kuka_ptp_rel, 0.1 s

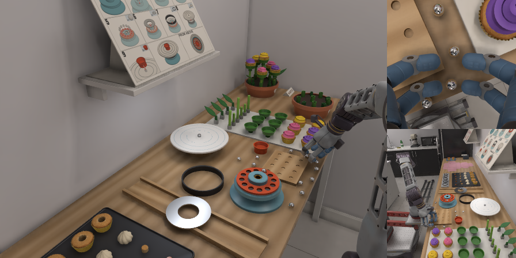R joints 67 1 118 24 46 32, 564 -405 24, 38 -15 -91, -39 -92 -1, 23, tips 19 -20 130, 18 20 130, -18 20 130, -18 -20 130. Torso joints 146. Camera 412 624 652, 48 -74 -47, -84 -54 -2

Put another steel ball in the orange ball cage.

PTP_REL {A1 0.00, A2 0.22, A3 0.51, A4 0.30, A5 -0.66, A6 -0.43}
GRIP(12.8)
SET_thumb({thumb_x 0.0, thumb_y 1.0, thumb_z 0.0})
SET_index({index_x 0.0, index_y -1.0, index_z 0.0})
SET_middle({middle_x 0.0, middle_y -1.0, middle_z 0.0})
